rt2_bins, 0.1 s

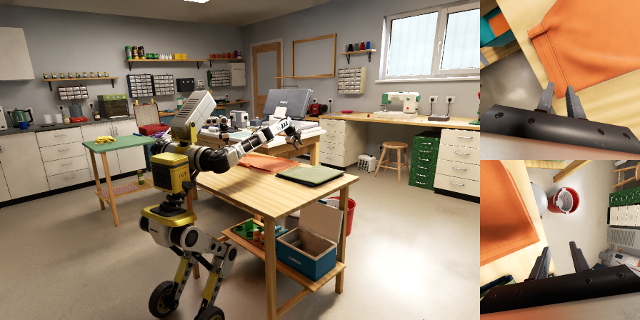R 733 -301 123, 58 -14 -80, 79 -16 60, 37. L 596 181 90, 15 -4 -99, -78 -62 -9, 24. Base. Camera -891 -1073 549, 76 59 -27, 60 -80 -5

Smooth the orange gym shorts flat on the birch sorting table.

0 128 128 128 128 128 128 169 123 129 126 127 131 141 193 128 128 128
